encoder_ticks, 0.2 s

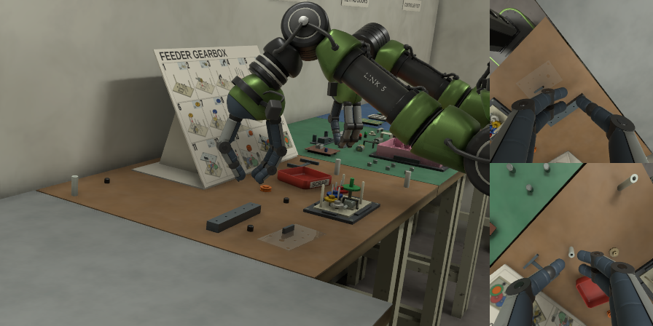R joints -3 -5 119 -25 -85 -143, 463 -244 84, -4 0 -100, -79 61 3, 19, tips 0 -18 146, 12 17 146, -12 18 147. L joints 2 -12 132 -26 -88 -144, 405 283 119, 0 0 -100, 71 71 0, 13, tips 0 16 145, 12 -14 147, -12 -14 146. Torso joints 618. Base. Camera -87 1169 391, 48 -84 -25, -86 -51 9
2009,1994,3403,1765,1085,415,19,0,-18,146,12,17,146,-12,18,147,2076,1911,3548,1754,1044,408,13,0,16,145,12,-14,147,-12,-14,146,618,0,0,2048

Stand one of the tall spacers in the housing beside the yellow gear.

2004,1994,3386,1762,1098,427,19,0,-18,146,12,17,146,-12,18,147,2075,1911,3547,1753,1044,408,13,0,16,146,12,-15,147,-12,-14,146,618,0,0,2048
